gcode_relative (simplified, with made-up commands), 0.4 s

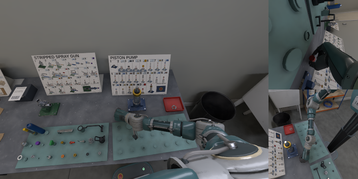R 472 -22 16, 69 -15 -71, 20 98 -1, 8, tips 15 31 124, 15 65 125, 7 43 71, -10 40 63, -21 39 56. Base. Head -15 55. Camera 122 -22 784, 55 -15 -82, -26 -97 0

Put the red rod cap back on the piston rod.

G91 G1 X0.6 Y0.3 Z14.1 A0.0 B0.0 C0.0 S0.0
M100 (middle) 0.4 0.1 -2.7
M100 (ring) 0.1 -0.2 -2.7
M100 (little) -0.6 0.1 -1.6
